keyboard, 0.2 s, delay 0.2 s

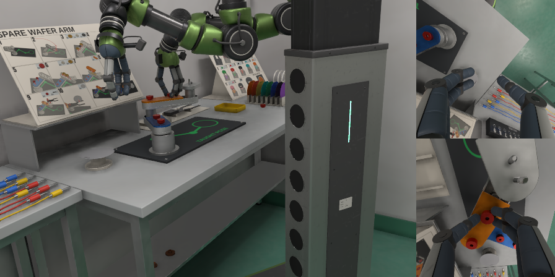R -146 241 1327, 0 100 0, 79 1 -61, 19, tips 0 -18 145, 12 18 147, -12 18 147. L -243 172 995, 0 100 0, -11 0 -99, 40, tips 0 29 146, 12 -28 146, -12 -28 146. Base. Camera 403, -2 30 95, 100 6 0

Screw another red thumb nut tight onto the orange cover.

R> x19 thumb 0 13 -6 index 0 -11 -4 middle 0 -11 -4
